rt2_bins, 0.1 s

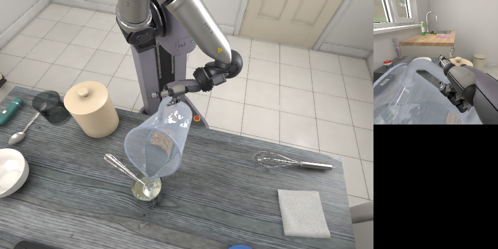R 398 -233 232, 42 -67 -61, -81 -58 8, 0, tips 46 84 66, 19 35 49, 5 37 44, -10 36 42. Camera 678 -364 684, -43 30 -85, 52 85 4

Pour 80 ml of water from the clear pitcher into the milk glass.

0 128 128 128 128 128 128 255 128 128 128 128 128 128 128 128 128 128 128 128
